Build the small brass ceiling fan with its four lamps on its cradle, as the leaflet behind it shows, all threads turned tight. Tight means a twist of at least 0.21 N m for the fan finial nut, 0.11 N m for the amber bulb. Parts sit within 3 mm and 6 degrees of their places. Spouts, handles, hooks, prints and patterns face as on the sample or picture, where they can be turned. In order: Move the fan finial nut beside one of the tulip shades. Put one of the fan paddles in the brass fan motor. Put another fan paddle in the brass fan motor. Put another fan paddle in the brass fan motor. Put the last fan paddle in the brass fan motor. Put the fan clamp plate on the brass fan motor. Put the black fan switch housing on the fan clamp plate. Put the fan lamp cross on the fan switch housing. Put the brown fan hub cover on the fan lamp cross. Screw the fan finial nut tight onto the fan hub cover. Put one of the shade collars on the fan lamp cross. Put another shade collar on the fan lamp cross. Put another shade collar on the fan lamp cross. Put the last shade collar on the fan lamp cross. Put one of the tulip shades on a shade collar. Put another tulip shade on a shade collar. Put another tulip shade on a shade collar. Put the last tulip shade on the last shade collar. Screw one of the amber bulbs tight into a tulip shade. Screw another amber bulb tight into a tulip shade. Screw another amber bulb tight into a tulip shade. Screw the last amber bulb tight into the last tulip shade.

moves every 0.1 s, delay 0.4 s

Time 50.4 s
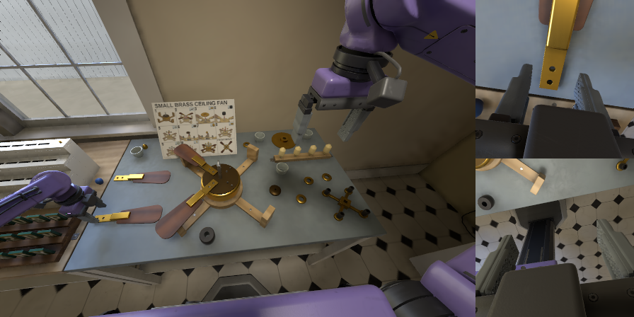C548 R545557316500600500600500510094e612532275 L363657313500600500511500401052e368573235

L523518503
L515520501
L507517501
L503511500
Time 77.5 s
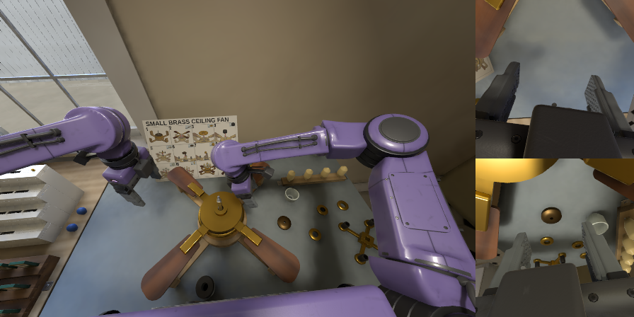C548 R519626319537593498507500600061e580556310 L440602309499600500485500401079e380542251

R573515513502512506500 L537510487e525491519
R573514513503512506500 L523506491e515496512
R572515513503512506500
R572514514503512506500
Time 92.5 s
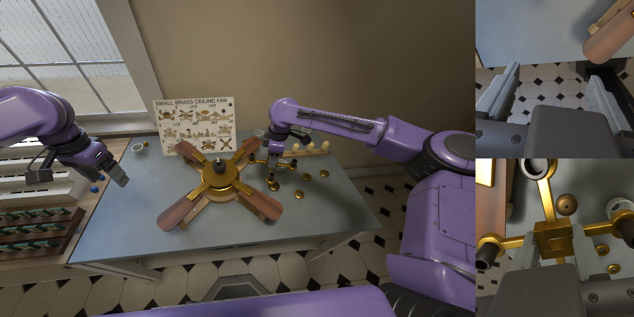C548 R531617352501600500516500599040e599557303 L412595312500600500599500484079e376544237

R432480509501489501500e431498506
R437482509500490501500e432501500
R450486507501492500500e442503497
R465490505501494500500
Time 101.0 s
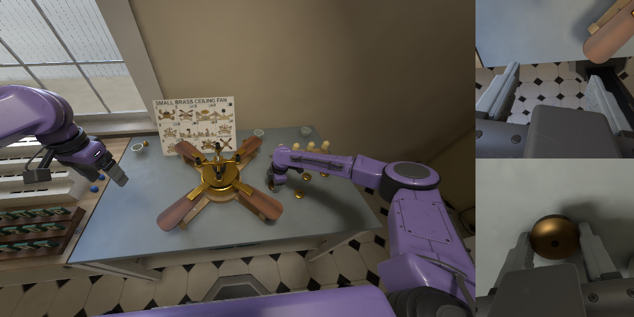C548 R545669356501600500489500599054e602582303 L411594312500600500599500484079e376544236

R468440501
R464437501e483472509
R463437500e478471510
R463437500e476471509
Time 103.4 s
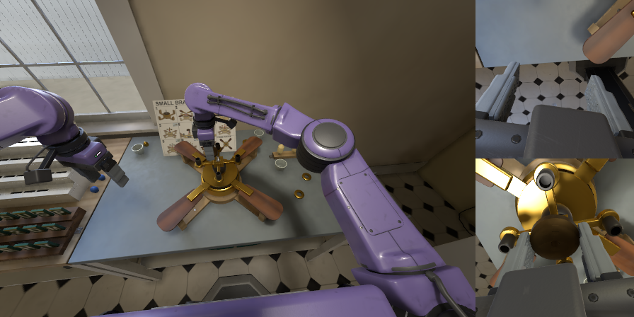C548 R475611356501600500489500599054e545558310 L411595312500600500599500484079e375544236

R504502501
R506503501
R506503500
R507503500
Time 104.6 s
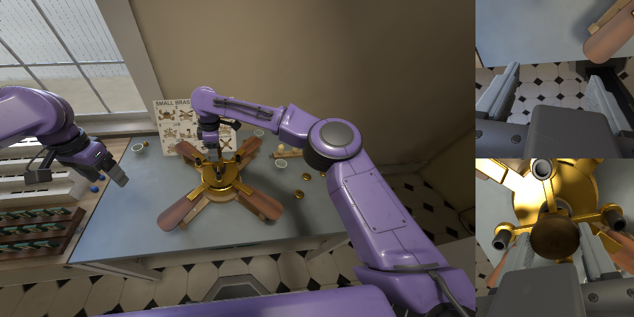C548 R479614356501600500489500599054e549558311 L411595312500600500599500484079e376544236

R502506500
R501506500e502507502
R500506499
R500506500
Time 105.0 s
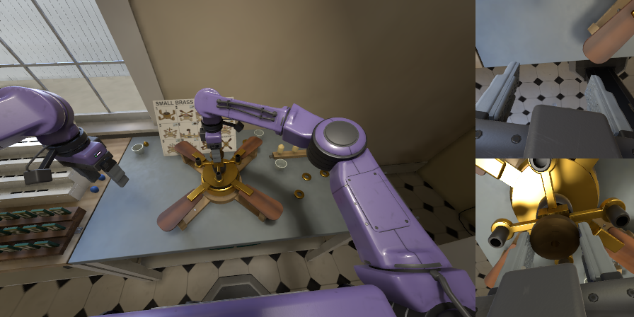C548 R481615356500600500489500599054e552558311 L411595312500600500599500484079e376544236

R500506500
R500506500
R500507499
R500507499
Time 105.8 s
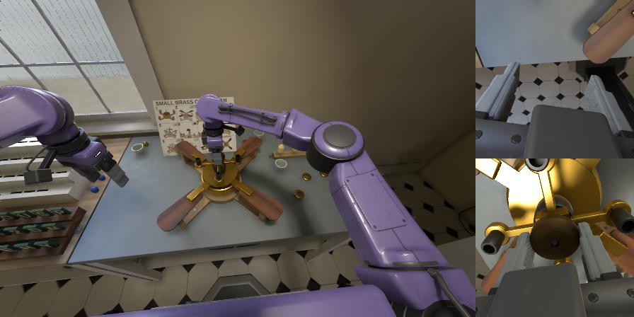C548 R481619357501600500489500599054e552561312 L411595312500600500599500484079e376544236

hold
R500500500500500501523 L499501500
L496506504e497507503
L490513509e494515507
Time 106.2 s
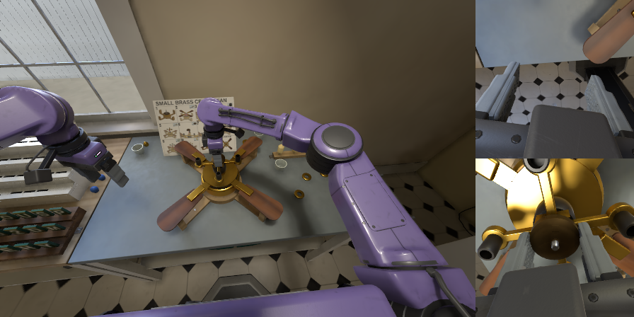C548 R481622357501600500489500599054e552562312 L411595312500600500599500484079e376544236

R500501500 L481526519e492524513
R500500501 L471537527500499500470e493524516
R500494501 L465547532
R501486500 L462550534
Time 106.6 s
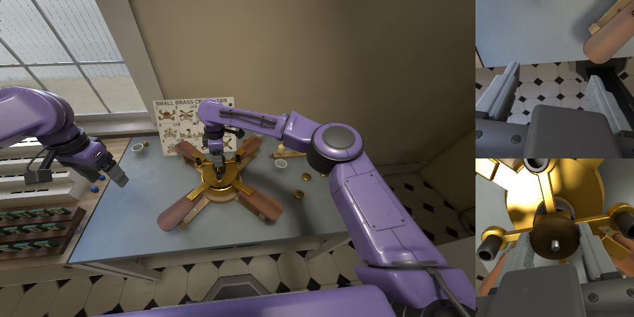C548 R481622357500600500489500599054e553562313 L411595313500600500599500484079e375544237

R508477497500502500500 L462551535
R519471493500503500500 L461551535
R537472489500506500500e540479497 L461551536
R553477484500508499500e557481494 L461551536
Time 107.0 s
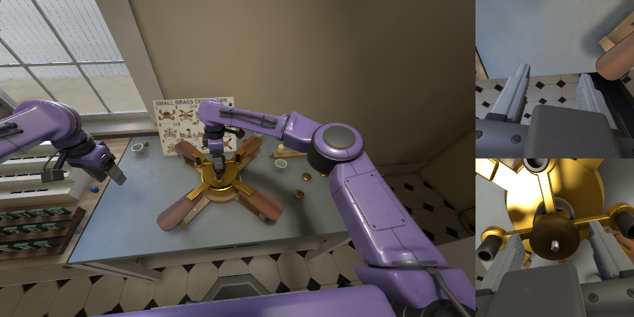C548 R482622357500600500489500599077e553562313 L404604319500600499599500485057e373552242

R565483480499510500500e567484490 L462551537
R570485478499511500500e571486483 L463551536
R572486478499512500500e570489477 L463549535
R572486477499512499500e566491472 L465546533
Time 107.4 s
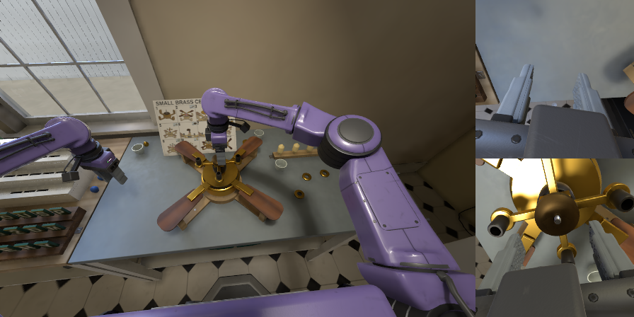C548 R485614355500600500491500600077e560556312 L391623331501600499599499485049e375554252

R571487477499511499500e563494467 L472537527
R571487477499511499500e560498463 L481526519
R572487477499511499500e556503460 L490513510
R573486477499512499500e553507456 L496504505
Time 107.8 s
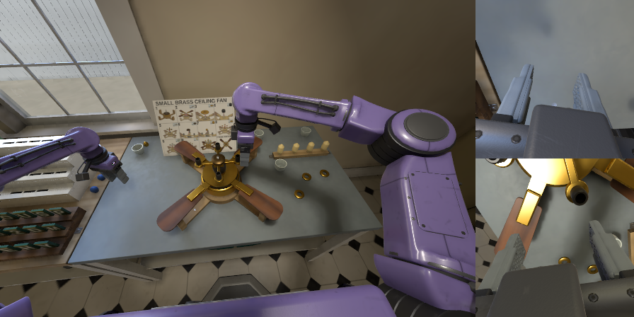C548 R510607348499600501505499600077e584550307 L375643345501600498599499485049e380560266

R572486477499512499500e549511454 L499500502
R571486477499511499500
R569487478499511499500
R565489480499510499500
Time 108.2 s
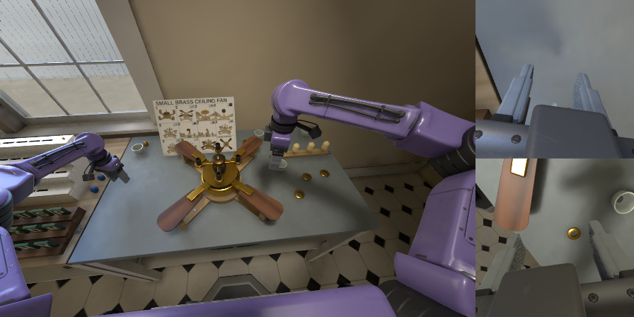C548 R535602341500600501518499598077e606549294 L367654352500600499599499485049e385569276

R552491484499509500500
R537493488499506500500
R521496494
hold
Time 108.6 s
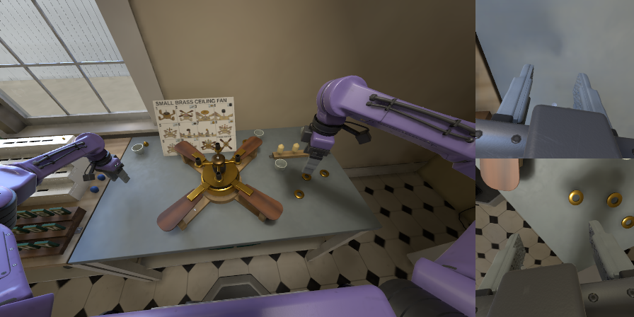C548 R560598333500600501532500595077e623554278 L366654353500600500599500485049e385569276

R502500500
hold
hold
hold
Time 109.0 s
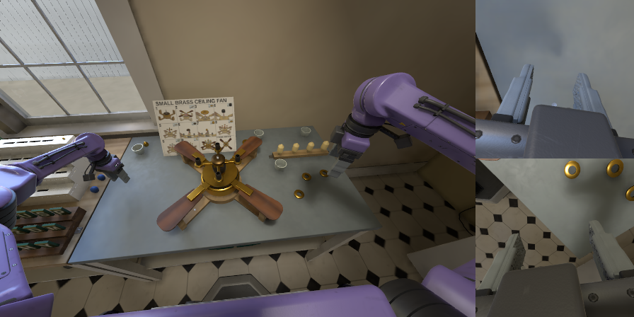C548 R575595329499600500540500592077e629560268 L366654353500600500599500485049e385569277

B506500500
B517500500
B530500500
B542500500
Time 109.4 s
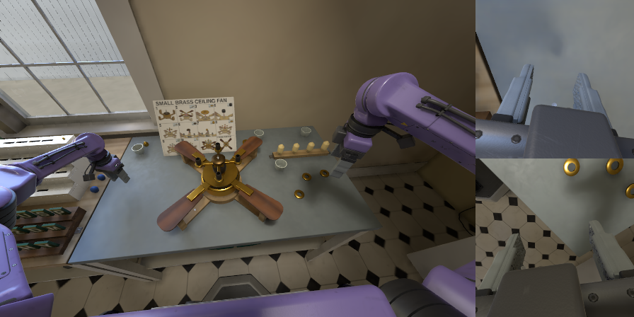C548 R576595329500600500540500592077e630560268 L367654353500600500599500485049e385569276

B552500500
B560500501
B565500501
B569500501
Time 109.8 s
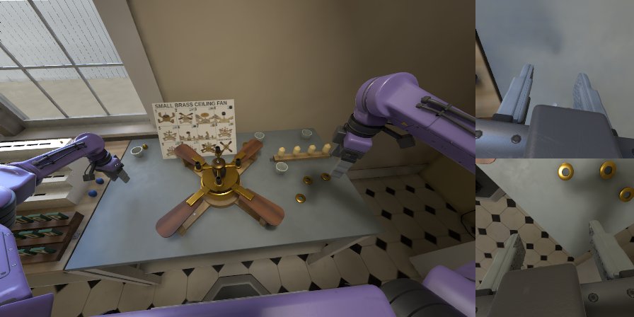C548 R576595329500600500540500592077e630560267 L366653353500600500599500485049e385569276

B570500500
B568500500
B564500500
B558500500
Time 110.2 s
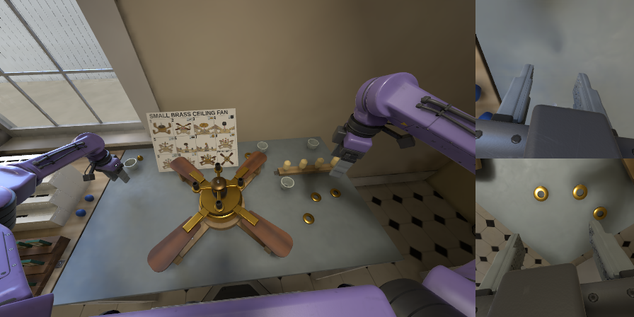C548 R576595329500600500540500592077e629560268 L366654353500600500599500485049e385569277

B549500500
B538500500
B526500500
B513500500
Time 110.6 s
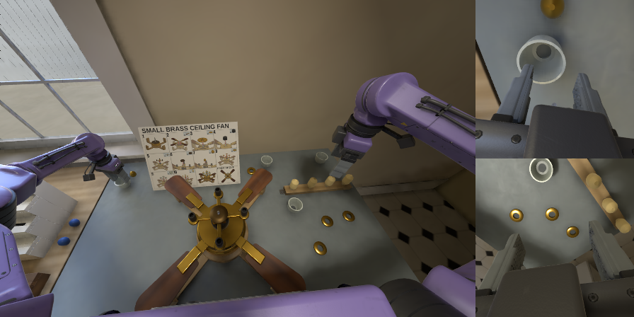C548 R576595328500600499540501592077e630560264 L367654352500600500599500485049e386569273

hold
hold
hold
hold
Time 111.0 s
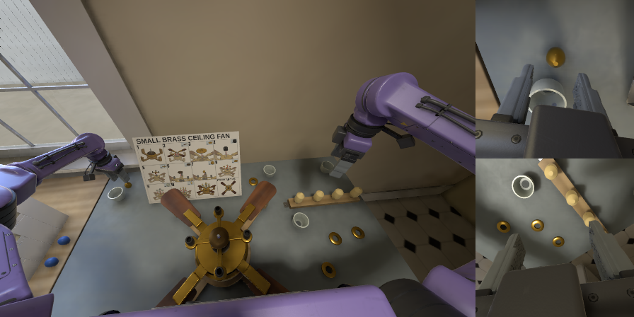C549 R576595328500600499540501592077e630560266 L367654352500600499599500485049e385569275

hold
R504507499 L500505502
R510515494 L500510502
R520529489 L501520502
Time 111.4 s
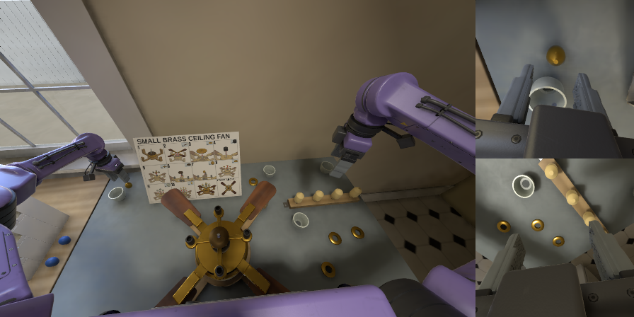C548 R576595329500600500540500592077e629560268 L366654353500600500599500485049e385569277

R528541486500500500490 L501528504
R535551484 L501532503
R538556483 L501530502
R538557482 L501522500
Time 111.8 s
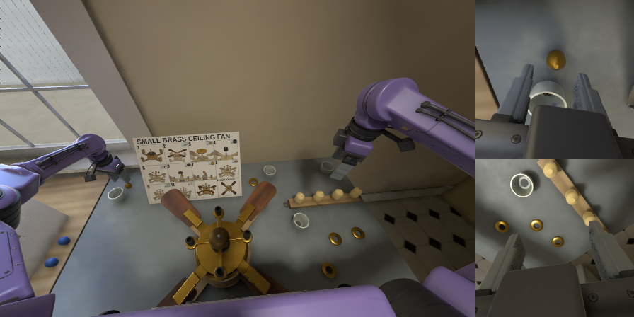C548 R578598328500600500539500592077e631562266 L367656353500600500599500485049e386570277

R538557481 L500514499
R538557480
R539557481 L499502500500500500460
R539557481 L500500501500500500460
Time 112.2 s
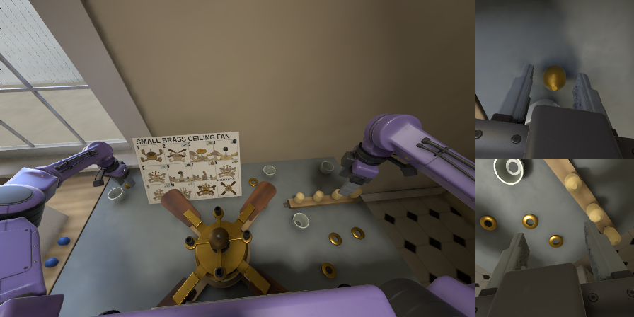C548 R590616322499600500540501592067e635575255 L367667354500600499599500485049e389576280

R538556482 L500500500500500500460
R537555482 L500500500500500500490
R534551483 L500500500500500500490
R527541486e489520479 L500500500500500500490
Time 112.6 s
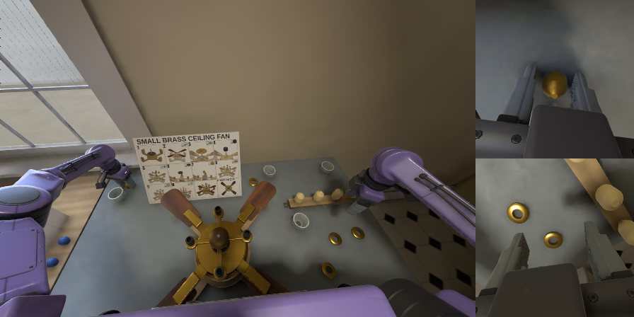C548 R603636316499600500539501592067e635588240 L367669354500600500599500485028e390578282

R519528490 L500499500
R510514495 L500492500
L501483499
L507465496500498500500
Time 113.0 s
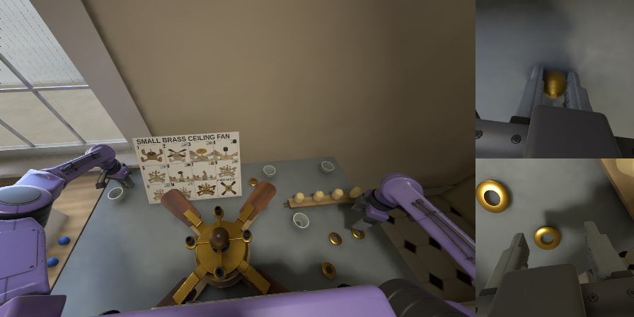C548 R616655310499600500539501592067e631597229 L367669354500600500599500485027e390578282

R500500500 L514451492500495500500e483465480
L525442486500491500500
L537441479500487500500
L547445474499483500500
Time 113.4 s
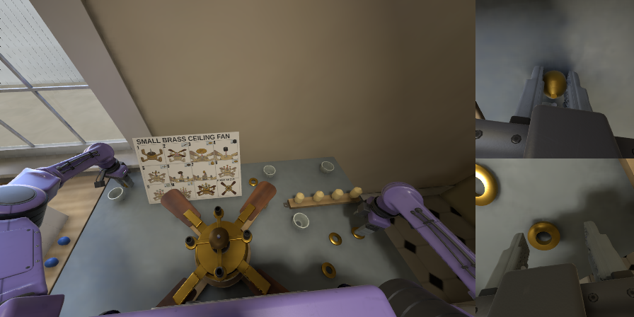C548 R620661308500600500539500592067e629601225 L367666354500600500599500485027e389577281

L553450470499481499500
L558458468499479499500e493469471
L561466465499477499500e495474474
L565474464499476499500e500475480
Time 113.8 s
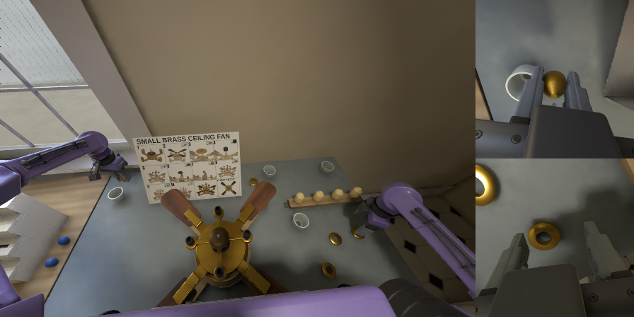C548 R620661308500600500540500592067e629601225 L374649350500600501600501494027e383563272

L567479462499476499500e505474486
L569481462499475499500e510472490
L569482461499475500500e514470494
L569482462499475500500e519467497
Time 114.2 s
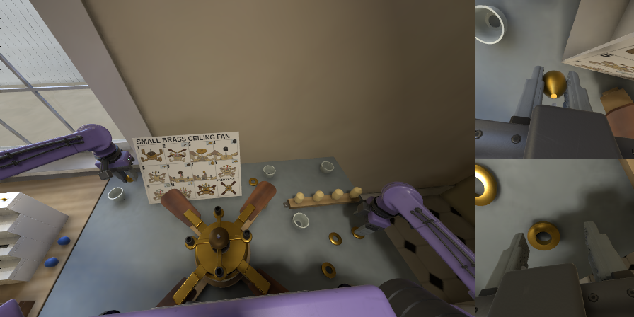C548 R620661308500600500540500592067e629601225 L397632338500600501597500522027e380551261

L568482461499475500500e524465500
L568482462499475499500
L568482461499475499500
L569483462500475499500e541463501
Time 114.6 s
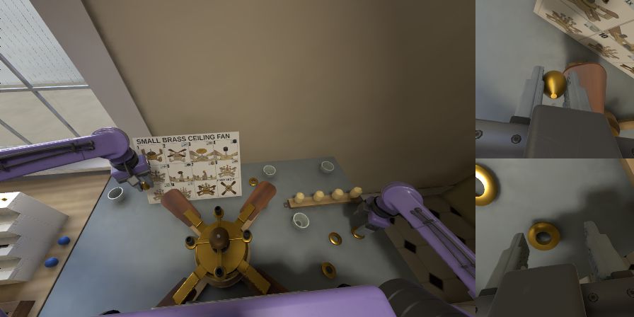C548 R620661308500600500540500592067e629601225 L421626325499600501587500550027e383541257

L569483462500475499500e545465500
L569483462500475499500e548467499
L568483463499475499500e552468497
L566484464499476499500e552472495
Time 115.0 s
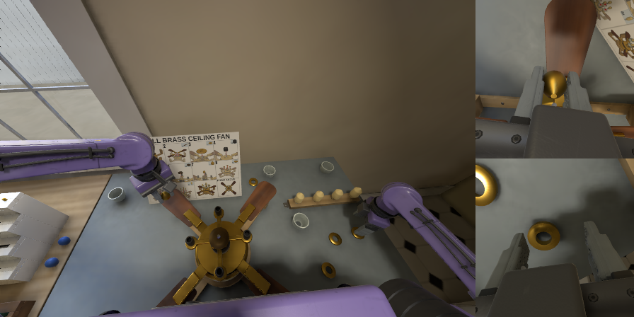C548 R620661308500600500540500592067e629601225 L442620314499600500571500571027e393528257

L562486466499478499500e550478492
L548491472499483499500e538485493
L532496480499488499500
L516499490
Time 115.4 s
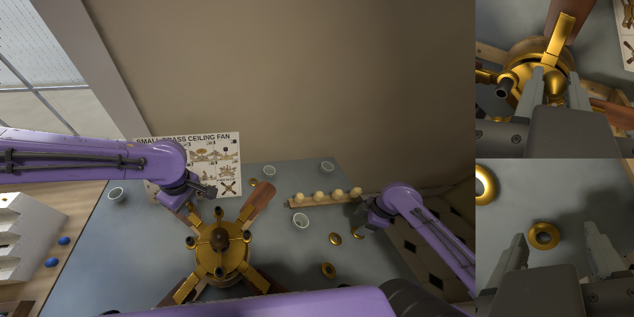C548 R620661308500600500540500592067e629601225 L468614300499600501543500590027e410515257

L507500496500497499500
hold
hold
hold
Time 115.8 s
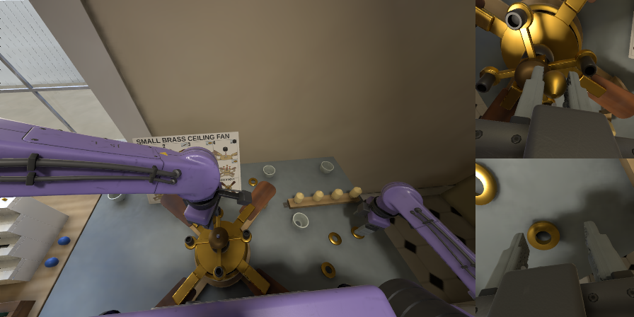C548 R619661308500600500539500592067e629601225 L484611291499600500524500597027e424509255

L500499500
B499500500
B492500500
B483500500
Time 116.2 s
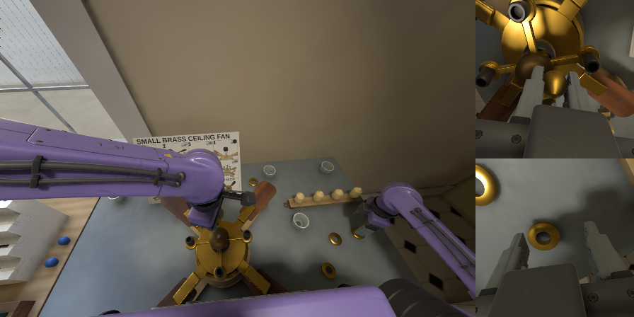C548 R620661308500600500540500592067e629601225 L485611290500600500523500597027e426508254

B478500500
B484500500
hold
hold
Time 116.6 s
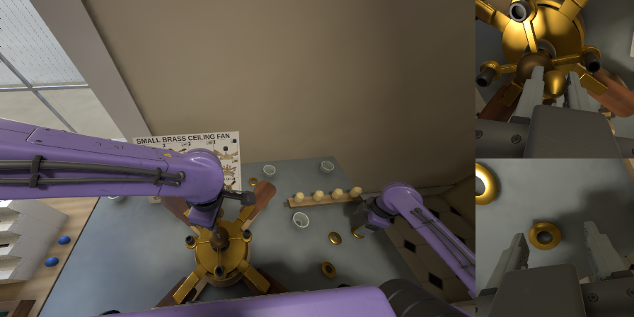C549 R620661308500600500540501592067e629601224 L485611290500600500523500597027e426508253

hold
hold
hold
hold
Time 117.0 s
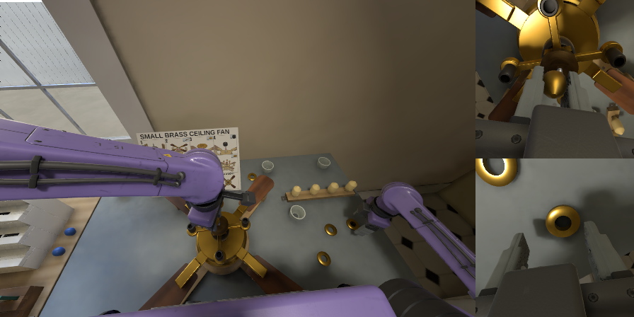C548 R620660309500600500540500592067e629601227 L485610291500600501523499597027e426509256

hold
hold
hold
hold
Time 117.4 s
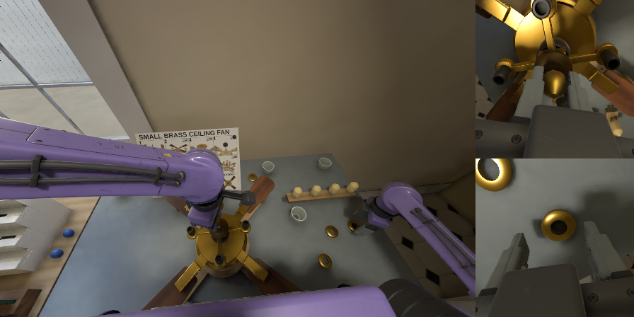C548 R620661308500600500540500592067e629601225 L485610291500600500523500597027e426509255

hold
L500500499
L501502500
L502505500
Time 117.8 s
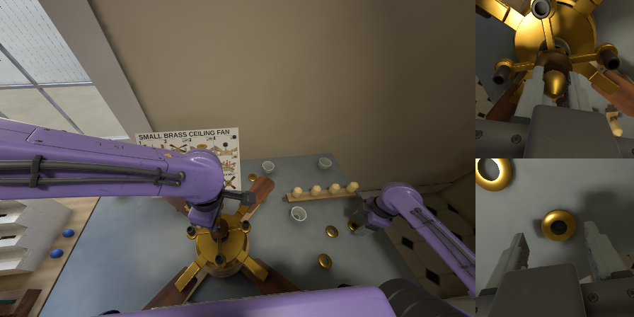C548 R620661308500600500540500592067e629601224 L485611290500600500523500597027e426508254

L503506499
L504506498
L503506498
L503506499
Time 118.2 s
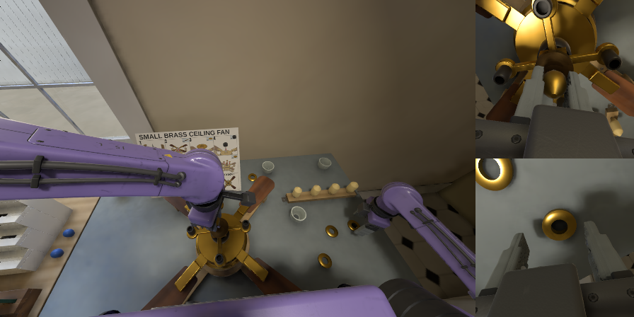C548 R620661308500600500540500592067e629601225 L485611290500600500523500597027e426508254

L503506500
L502505500
L501505500
L500505499
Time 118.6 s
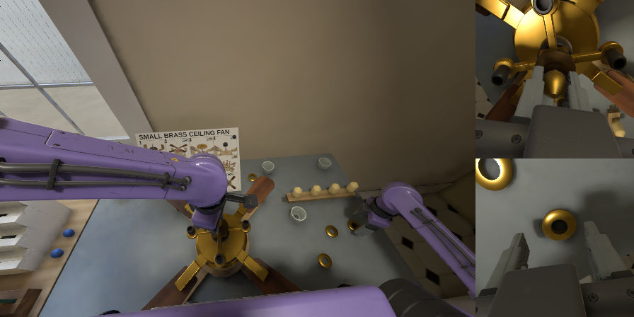C548 R620661308500600500540500592067e629601225 L487613290500600500523500597027e428508255

L500506499
L500506500
L500500500
hold
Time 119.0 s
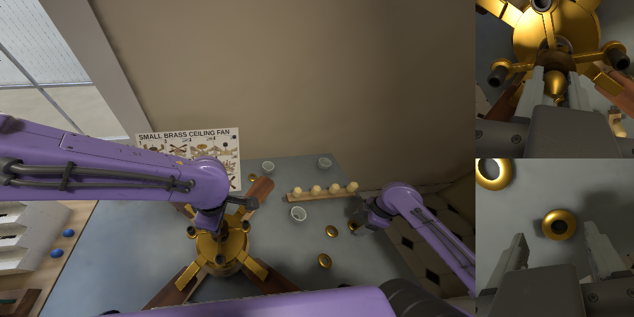C548 R620661308500600500540500592067e629601225 L487615290500600500523500597027e430509256

hold
hold
hold
hold
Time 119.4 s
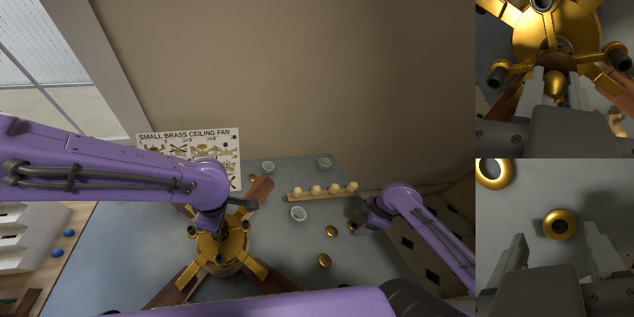C548 R620661308500600500540500592067e629601225 L487616290500600500523500597027e431509257

L499498500
L498495500
L497490501
L495487501
L494487502
L494490501
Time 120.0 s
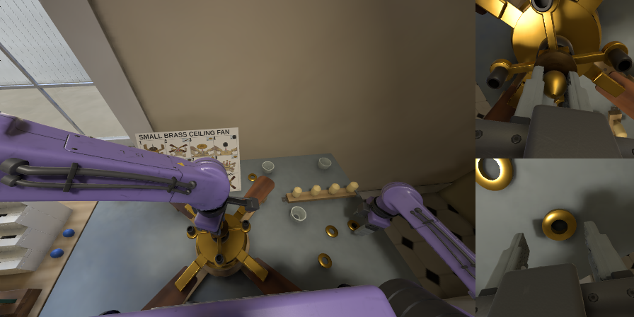C548 R620661308500600500540500592067e629601225 L487616290500600500523500597027e431509257

L497494501
hold
hold
hold
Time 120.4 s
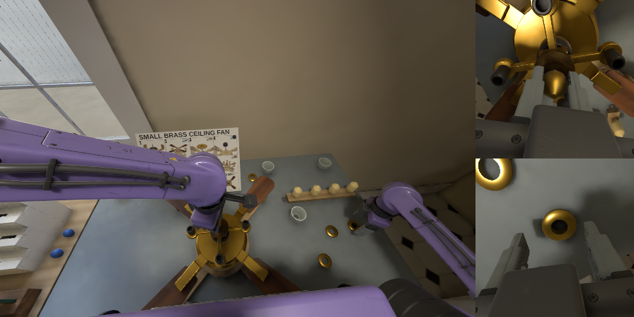C548 R620661308500600500540500592067e629601225 L486612290500600500523500597027e428508254

hold
hold
L500502500
L502504500
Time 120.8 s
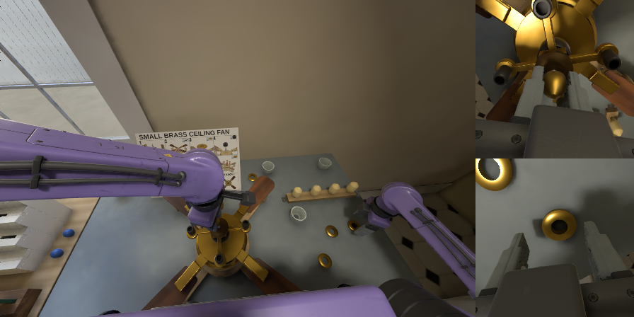C548 R620661308500600500540500592067e629601225 L485611291500600500523500597027e427508253

L503506499
L503506499
L503506499
L503506499
L503506499
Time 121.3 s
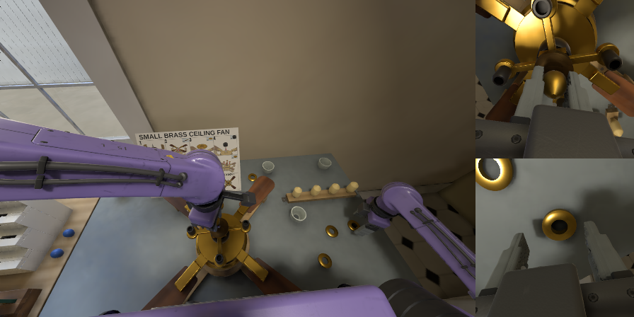C548 R620661308500600500540500592067e629601225 L486611291500600500523500597027e427508254

L502505500
L501505500
L500505500
L500506500e500502505
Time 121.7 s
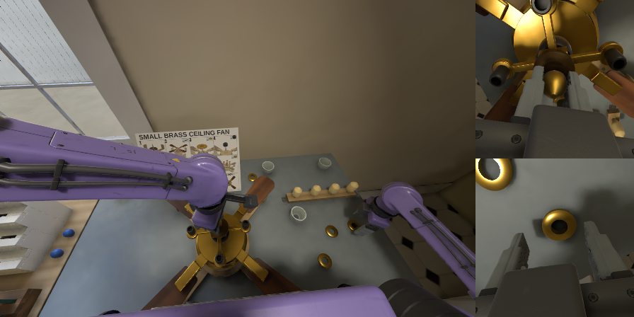C548 R620661308500600500540500592067e629601225 L487614290500600500523500597027e430508255

L500506500
L500505500
L500504500
L500500500
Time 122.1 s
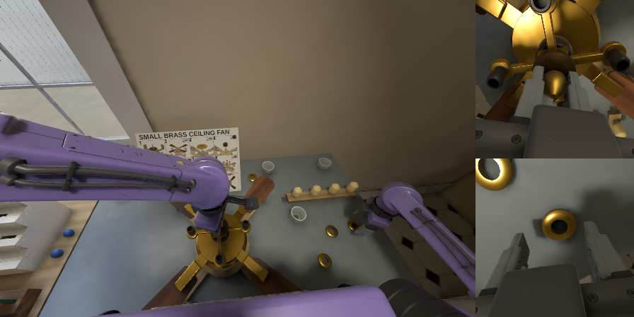C548 R620661308500600500540500592067e629601225 L487616290500600500523500597027e431508256

hold
hold
hold
hold
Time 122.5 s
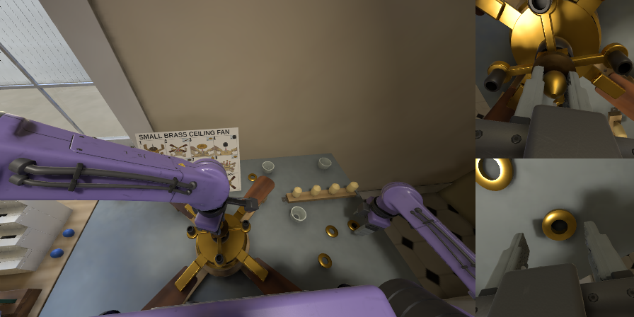C548 R620661308500600500540500592067e629601225 L487617290500600500523500597027e431509258

hold
L500500500500524500500
L500500500500548500500e478514521
L500500500500566500500
L500500500500569499500e468526532
L500500499499570499500
L500500499499570500500e471531530
